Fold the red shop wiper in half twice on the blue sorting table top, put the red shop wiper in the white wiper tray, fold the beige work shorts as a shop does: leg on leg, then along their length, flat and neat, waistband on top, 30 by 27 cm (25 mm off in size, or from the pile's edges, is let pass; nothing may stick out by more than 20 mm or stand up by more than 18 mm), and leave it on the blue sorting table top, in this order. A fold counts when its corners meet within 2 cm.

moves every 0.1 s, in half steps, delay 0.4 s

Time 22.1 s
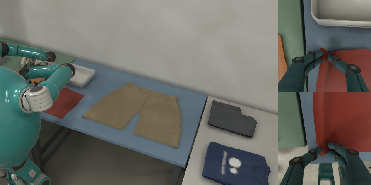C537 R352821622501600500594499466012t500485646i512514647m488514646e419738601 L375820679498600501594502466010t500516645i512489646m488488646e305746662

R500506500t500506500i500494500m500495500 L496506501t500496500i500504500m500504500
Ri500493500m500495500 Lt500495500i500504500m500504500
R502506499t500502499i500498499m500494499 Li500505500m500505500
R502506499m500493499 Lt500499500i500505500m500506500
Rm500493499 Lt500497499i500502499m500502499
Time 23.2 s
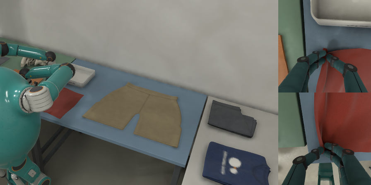C537 R352821622501600500594499466000t500490646i512506647m488504647e419738601 L375820678498600501594502465000t500511646i512497646m488495647e305746662

R502506499t500525483
hold
hold
R502500499 L500498500
R502494499498502501500 L500492500
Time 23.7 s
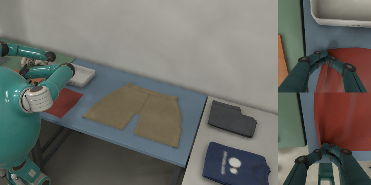C537 R352821622501600500594499466000t500496644i512502645m488502645e419737601 L375820678498600501594502466000t500508645i512500645m488496646e304746662

R504488499 L502484499
R506480498 L504478499499500498500
R507474497501498502500 L506476498
R509474496 L506474498499500498500
R509474496 L507474497
R509474496498500501500 L509476496
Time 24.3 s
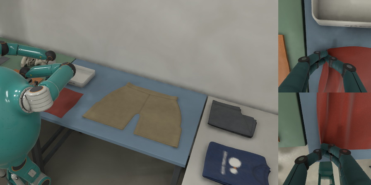C537 R353818622501600499594499465000t500496644i512498644m488502645e420736601 L375817678498600501594502466000t500508645i512500645m488496646e304744663

R513476495 L513478495
R515478494 L517480493
R519478493 L519480493
R520480492 L519480493
R520484492 L519482493
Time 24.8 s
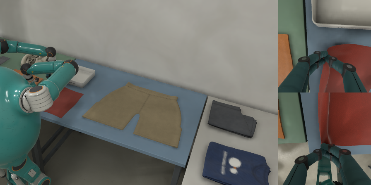C537 R356810620500600499594500466000t500496644i512498644m488502645e425731600 L378810677499600501594501466000t500508645i512500645m488496646e305741663

R519486493 L519486493
R515488494 L515490494
R509492496 L511494496
hold
R503500501
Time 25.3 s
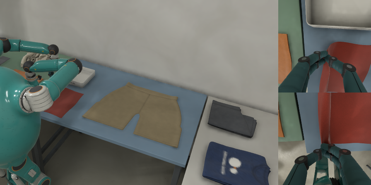C537 R361805619500600499594500466000t500496644i512498644m488502645e431727599 L383805675499600501594501466000t500508645i512500645m488496646e310739663

L500500500
R500502500
hold
hold
hold
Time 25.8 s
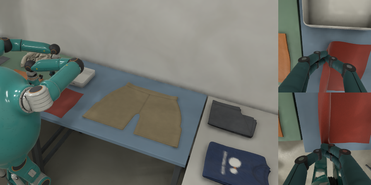C537 R363804618500600499594500466000t500496644i512498644m488502645e432727598 L384804675499600500594501466000t500508645i512500645m488496646e311739663

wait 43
R506498498501502504500 L504498499
R511498496502502506500 L512498497501500504500
R517498493503500507500 L519498495502500506500
R522496491504500509500i500484490 L522496491503500507500
R527496487505500513500 L526496490504500509500
R532498488506500515500 L531498490504500511500
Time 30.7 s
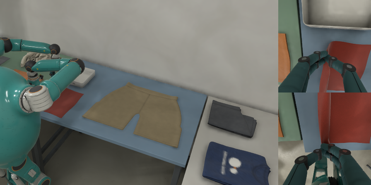C537 R364804618498600500594502465000t500496644i512498644m488502645e435727597 L385804674498600501594502466000t500507645i512500645m488496646e313738663

R534498487507500517500 L534500487504500511500
R534498487507500517500 L534498487504500511500
R533500485507500517500 L532500489504500511500
R534502487507500517500 L532502489504500511500
R534506487506500515500 L532504488504500509500
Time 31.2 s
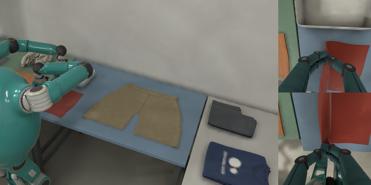C537 R371803615485599505592516465000t500496644i512498644m488502645e449728589 L393803672489599504593511466000t500507645i512500645m488496646e325737660

R532510488506500515500 L532508488506500509500
R530514488504500516500 L531512490506500509500
R532516488506500515500 L531514490504500509500
R532518488506500515500 L530518488504502509500
R530520488506500515500 L530520488504502509500
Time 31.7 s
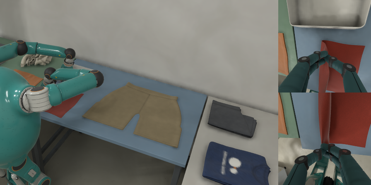C537 R381804611469594512588533467000t500496644i512498644m488502645e464733575 L402804668479597508591523467000t500507645i512500645m488496646e340737654

R524520491505500513500 L524520491506500509500
R520518492504500511500t500520487m500488493 L520518492505500507500
R516514496504500509500m500488493e513504473 L516512496501500504500
R510510498502500506500e507500484 L509508496501500502500
R504506499t500515491i500489494m500491496 L504506499
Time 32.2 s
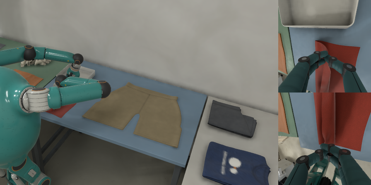C537 R388809608457589516583546469000t500501641i512497643m488495642e474738561 L409809666471595511589531467000t500507645i512500645m488496646e354740643

Rt500512493i500491496m500493497 L502502499
Rt500511493i500492496m500494497
Rt500506497i500496498m500498499
Rt500502499i500499500m500501501
Rt500500499i500501501m500503502
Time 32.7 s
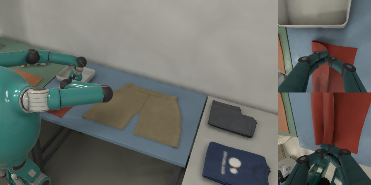C537 R390811608453587518581550470000t500501642i512498644m488496643e476739556 L411811665469594512588534467000t500507645i512500645m488496646e359741638

Rt500496501i500504502m500505503
Rt500494502i500505502m500507503
Rt500495502
Rt500495501
Ri500505502m500507503
Rm500508503
hold
Rt500495501
hold
Ri500506502m500509503
R501500502499500498500t500489502i500511503m500514504
R500500506498500494500t500474504i500525504m500530506
R499500509496500491500t500466504i500539504m500543506
R499498513495500487500t500465502i500530501m500537504
R498498516493500481500t500477499i500522499m500523499
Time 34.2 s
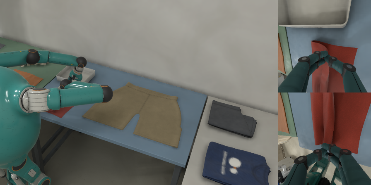C537 R390811608454587518581550469000t500498641i512500645m488498643e475739557 L411811665469594512588533467000t500507645i512500645m488496646e359741639

R496500517491500478500t500489499i500510498m500510498
R498500516491500478500i500505499m500504499
R498498516491500478500t500500501i500501499m500500499
R497498514491498476500t500501501
R496500512491498476500t500502501i500499500
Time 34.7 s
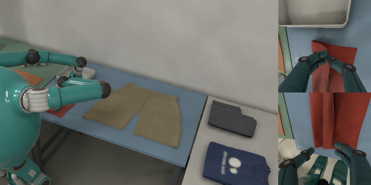C537 R390811611465593513587538468062t500459644i512538648m488539648e470736567 L411811665469594512588534467000t500507645i512500645m488496646e359741638

R497502510492500475500i500499500m500499500
R497502508493500477500
R496504506491500478500t500501500m500499500
R497508503491500478500i500499500
R496518501492500480500t500501500m500499499
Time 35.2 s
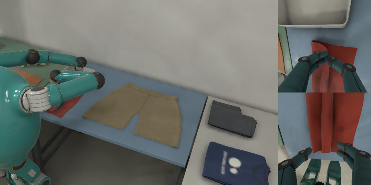C537 R390811614486599505593514466064t500459645i512540647m488540647e460732580 L411811665469594512588534467000t500507645i512500645m488496646e359741638

R496526501493500483500
R498526501495500487500
R498520501498500490500
R500512500
hold
